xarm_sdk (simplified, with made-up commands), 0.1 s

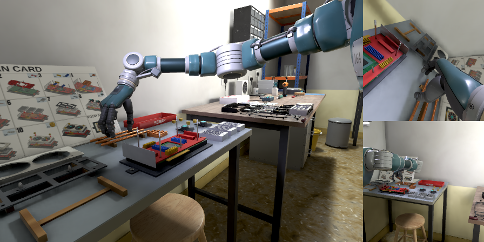R 652 -29 59, -1 0 -100, 4 100 0, 60, tips 15 9 125, 24 84 125, 6 85 125, -10 40 66, -21 39 60. Base. Camera 202 399 213, 47 -86 -22, -88 -47 -3
arm.set_servo_cartesian([651.9, -28.8, 59.0, -180.0, -0.5, 178.0])
arm.set_gripper_position(532)
arm.move_thumb(15.0, 9.3, 124.5)
arm.move_index(23.7, 84.3, 125.4)
arm.move_middle(6.1, 84.6, 125.4)
arm.move_ring(-9.7, 40.2, 66.2)
arm.move_little(-21.2, 39.4, 59.7)
base.move(0.0, 0.0, 0.0)

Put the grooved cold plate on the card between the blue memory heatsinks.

arm.set_servo_cartesian([642.8, -82.3, 56.3, -180.0, -0.6, 178.5])
arm.set_gripper_position(529)
arm.move_thumb(15.1, 9.3, 124.6)
arm.move_index(23.8, 84.1, 125.4)
arm.move_middle(6.1, 85.0, 125.3)
arm.move_ring(-9.7, 40.3, 66.3)
arm.move_little(-21.0, 39.4, 60.2)
base.move(-0.1, -0.1, 0.0)
